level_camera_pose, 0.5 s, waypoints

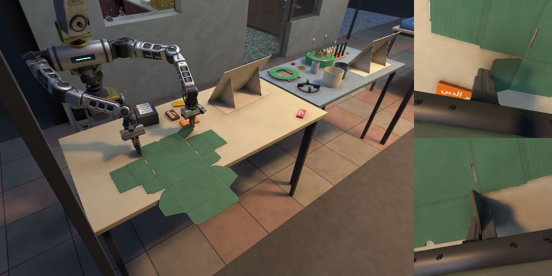R -355 852 975, 22 92 -32, -82 -1 -57, 2. L -88 835 1158, -1 100 -1, -82 -2 -57, 0. Base. Camera 881, 0 62 78, 100 1 0
R411713494522592468418499443002 L478709539499600499418498443000 B500500500

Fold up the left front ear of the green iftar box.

R411713494522592468418500443000 L468701532488599491419486443000
